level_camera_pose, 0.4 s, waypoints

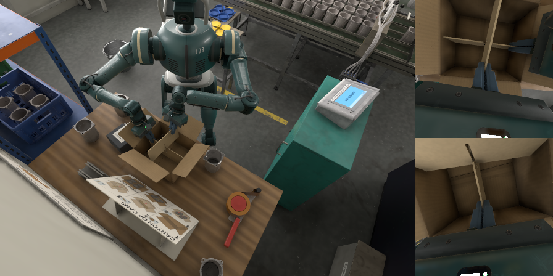R -234 997 594, 32 92 -22, -54 -1 -84, 2. L -127 911 594, -20 95 -25, -78 0 63, 2. Base. Camera 1099, 4 85 52, 100 -4 0
R441749398532592478446499416002 L468728399480595475422500563002 B500500500

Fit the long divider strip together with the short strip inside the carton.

R441750398532592478445499416000 L467737399481594473417500556000
